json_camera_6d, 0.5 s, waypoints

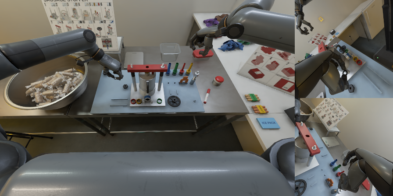R 245 -227 518, 0 52 85, -44 -77 47, 12, tips 17 26 108, 26 66 109, 6 44 75, -13 40 67. L -180 -117 613, 0 52 86, -99 -14 8, 5, tips 17 -29 108, 25 -58 109, 6 -44 65, -13 -42 58. Base. Head 0 58. Camera 654, 0 -52 -85
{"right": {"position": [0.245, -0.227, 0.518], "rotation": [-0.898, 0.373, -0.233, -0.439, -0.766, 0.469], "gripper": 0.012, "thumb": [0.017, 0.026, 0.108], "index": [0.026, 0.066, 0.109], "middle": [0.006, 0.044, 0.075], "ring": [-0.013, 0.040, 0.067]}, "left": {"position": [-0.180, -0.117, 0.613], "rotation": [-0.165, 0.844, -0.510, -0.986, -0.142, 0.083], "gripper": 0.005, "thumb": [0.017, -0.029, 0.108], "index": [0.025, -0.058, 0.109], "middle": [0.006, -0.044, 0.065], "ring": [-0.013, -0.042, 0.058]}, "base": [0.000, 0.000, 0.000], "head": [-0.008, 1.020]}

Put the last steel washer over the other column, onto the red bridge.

{"right": {"position": [0.245, -0.227, 0.518], "rotation": [-0.898, 0.373, -0.232, -0.439, -0.767, 0.468], "gripper": 0.012, "thumb": [0.017, 0.026, 0.108], "index": [0.026, 0.066, 0.109], "middle": [0.006, 0.044, 0.074], "ring": [-0.013, 0.040, 0.067]}, "left": {"position": [-0.119, -0.177, 0.549], "rotation": [-0.120, 0.849, -0.515, -0.993, -0.104, 0.061], "gripper": 0.000, "thumb": [0.018, -0.034, 0.106], "index": [0.024, -0.053, 0.107], "middle": [0.006, -0.044, 0.065], "ring": [-0.013, -0.041, 0.058]}, "base": [0.000, 0.000, 0.000], "head": [-0.008, 1.020]}
